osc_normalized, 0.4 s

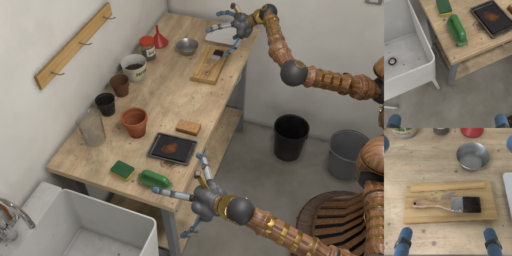R 890 -411 237, 81 0 -59, -42 -71 -57, 195, tips 0 -110 179, 110 0 179, 0 110 179, -109 0 179. L 677 575 277, 73 -34 -59, 9 -81 58, 195, tips 0 137 158, 138 0 161, 0 -137 162, -137 0 162. Camera 330 1257 1455, 28 -61 -74, -93 -37 -5

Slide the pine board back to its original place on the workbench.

done
